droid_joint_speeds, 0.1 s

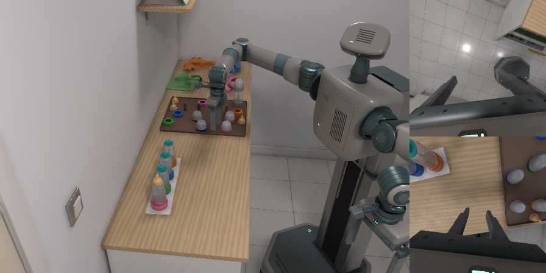R joints 87 75 -86 127 -91 91 -83, 451 -400 148, 1 0 -100, -71 -70 -1, 51. L joints 10 104 1 114 108 -94 24, 406 547 292, 0 0 -100, 0 -100 0, 128. Torso joints 742. Base. Camera 1032 979 1111, -29 -77 -57, -94 35 1

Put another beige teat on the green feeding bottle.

[-0.19, 0.77, -0.02, 0.29, -0.10, -0.19, -0.73, 0.61, -0.02, 0.00, 0.01, -0.01, 0.00, 0.01, 0.00, 0.00, 0.000, 0.000, 0.000, 0.00]
